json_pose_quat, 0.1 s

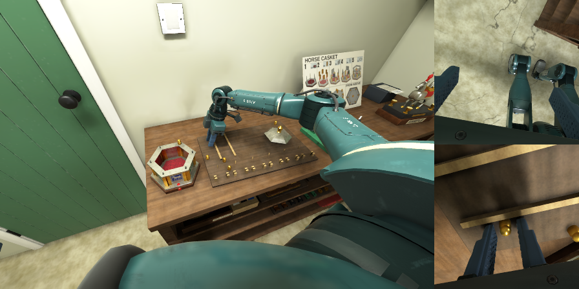R 556 -262 26, 6 25 -97, -97 23 0, 26. L 304 263 233, 1 0 -100, 0 -100 0, 110. Base. Head -29 43. Camera 101 -41 484, 63 -36 -69, -49 -87 0
{"right": {"position": [0.556, -0.262, 0.026], "rotation": [0.099, -0.617, 0.777, 0.080], "gripper": 0.026}, "left": {"position": [0.304, 0.263, 0.233], "rotation": [0.002, -1.000, 0.000, -0.003], "gripper": 0.110}, "base": [0.000, 0.000, 0.000], "head": [-0.514, 0.758]}

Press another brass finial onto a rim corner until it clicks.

{"right": {"rotation": [0.096, -0.614, 0.780, 0.079], "gripper": 0.002}}
